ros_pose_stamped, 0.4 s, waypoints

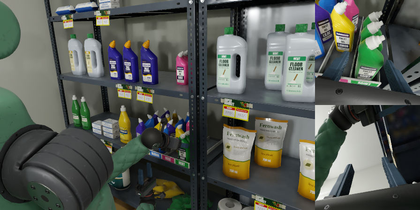R 717 -44 -1, 0 0 100, 99 -16 0, 55. L 801 -193 112, 85 -26 -46, -29 -96 0, 70. Base. Camera -236 -583 642, 86 41 -29, 41 -91 -6
right_pose: {position: {x: 0.7168, y: -0.0440, z: -0.0012}, orientation: {x: 0.001, y: 0.001, z: -0.761, w: 0.649}}
right_gripper: {position: 0.0553}
left_pose: {position: {x: 0.8009, y: -0.1929, z: 0.1123}, orientation: {x: 0.846, y: -0.128, z: 0.512, w: 0.075}}
left_gripper: {position: 0.0699}
base: {forward: 0.0000, left: 0.0000, turn_left: 0.000}

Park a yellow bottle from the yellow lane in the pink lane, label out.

right_pose: {position: {x: 0.7217, y: -0.0240, z: -0.0013}, orientation: {x: 0.000, y: 0.000, z: -0.761, w: 0.649}}
left_pose: {position: {x: 0.8068, y: -0.0850, z: 0.1180}, orientation: {x: 0.869, y: -0.108, z: 0.480, w: 0.060}}
left_gripper: {position: 0.0719}
base: {forward: -0.0001, left: -0.0001, turn_left: 0.000}
